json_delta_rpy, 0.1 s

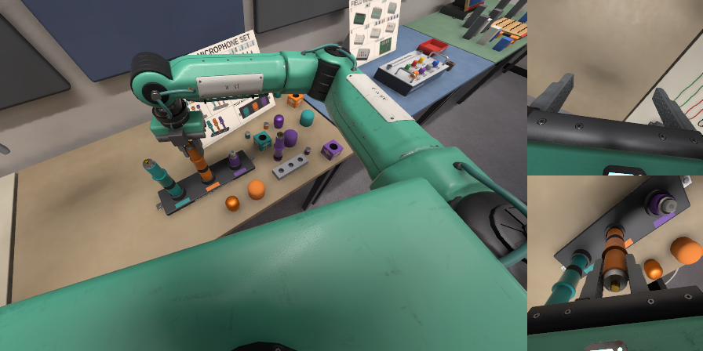R 472 77 171, 0 0 -100, -18 -98 0, 29. L 447 459 298, -1 0 -100, -60 80 1, 110. Base. Camera 115 -18 568, 48 -15 -86, -30 -95 0

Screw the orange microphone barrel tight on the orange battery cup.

{"right": {"position": {"x": 0.0, "y": -0.1, "z": -0.5}, "rotation": {"roll": 0.0, "pitch": -0.1, "yaw": -6.0}, "grip": 0.17}}
